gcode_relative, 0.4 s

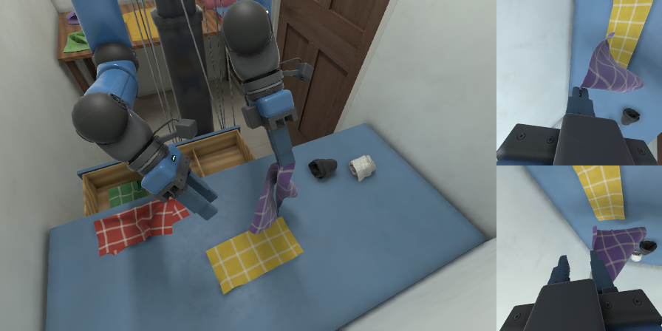R 632 -139 1034, 50 50 -71, -87 28 -41, 36. L 629 19 1092, 55 13 -83, -83 7 -55, 2. Base. Camera 860 -170 1444, -55 27 -79, 41 91 2

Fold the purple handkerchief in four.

T1 G91 G1 X-1.7 Y-2.6 Z2.6
T2 G91 G1 X0.0 Y0.0 Z0.0 A0.0 B0.0 C0.0 S0.0
